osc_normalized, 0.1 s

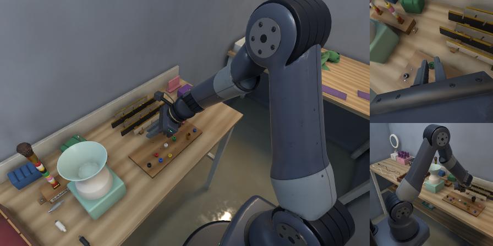R 556 -78 86, 53 40 -75, 60 -80 0, 15. Base. Camera 225 267 659, 33 -59 -73, -82 -56 8

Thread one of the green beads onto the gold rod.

[0.060, 0.082, 0.082, -0.005, 0.001, 0.111, 0.84, 0.000, 0.000, 0.000]
